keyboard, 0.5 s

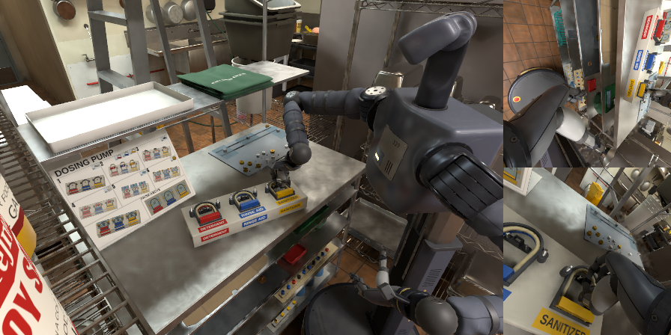R 95 696 915, 0 100 -1, -44 0 90, 2, tips 19 34 106, 19 57 108, 7 45 63, -10 43 56, -22 42 51. L 310 669 513, 8 5 100, 51 -86 0, 96, tips 15 12 123, 21 -106 124, 4 -106 125, -13 -107 122, -28 -104 102. Base. Camera 771, -1 56 83, 100 1 0

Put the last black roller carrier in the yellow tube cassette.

R> d1 f10 x2
